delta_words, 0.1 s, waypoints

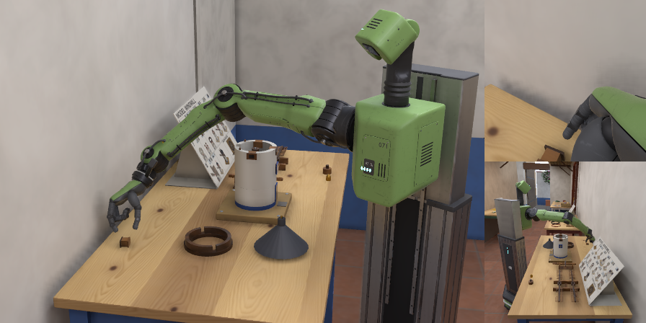R -340 794 1675, 14 80 -58, -99 9 -12, 25, tips 15 19 124, 15 75 125, 7 43 74, -10 40 66. Base. Camera 1643, 0 34 94, 100 0 0

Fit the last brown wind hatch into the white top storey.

R left 2 down 1 away 3 tipaway 0t500501500m500500500r500500500 B500500500
